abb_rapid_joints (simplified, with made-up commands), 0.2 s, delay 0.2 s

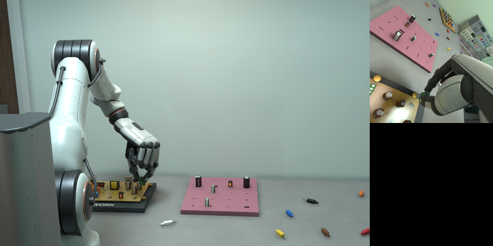R joints -9 43 72 -62 106 79, 662 -9 103, -18 8 -98, -18 -98 -5, 0, tips 32 50 177, 30 79 176, 8 57 91, -14 53 83, -30 54 77. Torso joints 488. Base. Camera -658 -344 593, 96 14 -23, 13 -99 -3
MoveAbsJ [-9.1,43.0,72.2,-62.1,105.6,79.1], v10, fine, tool0;
g_MoveTo 0.0;
Set_thumb [31.6,49.7,177.1];
Set_index [29.9,79.0,176.2];
Set_middle [7.6,57.5,91.0];
Set_ring [-13.7,53.5,83.4];
Set_little [-30.2,53.5,77.3];
Set_torso [487.5];
Set_base [0.0,0.0,0.0];

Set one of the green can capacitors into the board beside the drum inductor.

MoveAbsJ [-9.0,52.1,61.0,-61.3,118.9,80.6], v300, fine, tool0;
Set_thumb [32.2,56.2,175.5];
Set_index [29.1,74.3,174.9];
Set_ring [-14.2,53.6,83.5];
Set_little [-29.2,53.2,77.6];
Set_base [0.1,0.1,0.0];
